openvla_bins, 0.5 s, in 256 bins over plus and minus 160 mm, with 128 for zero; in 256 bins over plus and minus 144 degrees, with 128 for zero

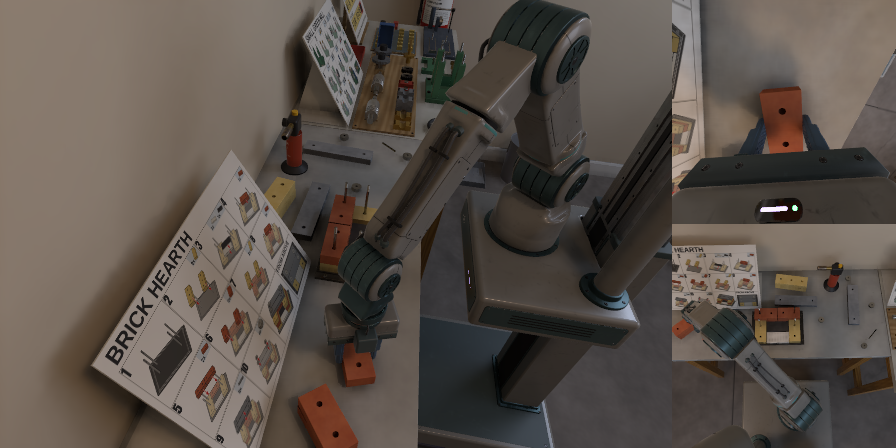R 34 224 725, -6 73 68, 99 -7 16, 48. Base. Camera 683, 6 -73 -68

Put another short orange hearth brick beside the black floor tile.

138 59 122 129 117 118 89 128 128 128
